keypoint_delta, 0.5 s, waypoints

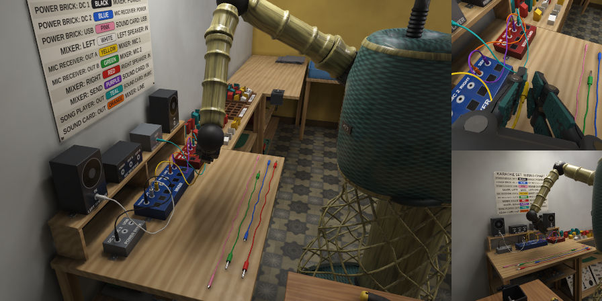R -61 596 1096, -9 67 73, 98 20 -6, 13. Base. Camera 762, 1 46 89, 100 -2 0

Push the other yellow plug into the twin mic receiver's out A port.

R495505460389470447356466476
